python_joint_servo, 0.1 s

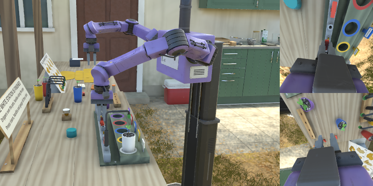R joints 138 72 46 106 -42 -108 -12, 466 -379 260, 0 0 -100, 96 -26 0, 26. L joints 112 33 46 84 -46 -73 -47, 571 222 128, 1 0 -100, -97 26 -1, 12. Torso joints 835. Base. Camera 917 1480 626, -37 -89 -28, -92 38 2
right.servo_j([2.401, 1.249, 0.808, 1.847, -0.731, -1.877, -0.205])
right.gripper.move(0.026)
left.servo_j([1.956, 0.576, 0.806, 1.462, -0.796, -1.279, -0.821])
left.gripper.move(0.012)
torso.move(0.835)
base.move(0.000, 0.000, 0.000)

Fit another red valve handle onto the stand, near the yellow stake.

right.servo_j([2.399, 1.250, 0.807, 1.847, -0.735, -1.875, -0.206])
left.servo_j([1.936, 0.593, 0.793, 1.497, -0.837, -1.244, -0.759])
left.gripper.move(0.000)
torso.move(0.836)
